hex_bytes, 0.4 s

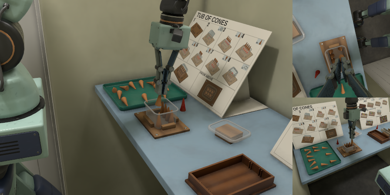R 44 351 830, -13 99 -7, -91 -14 -40, 4. Camera 476, 0 42 91, 100 0 0

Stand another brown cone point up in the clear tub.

7FE7F49E5800800800FD0
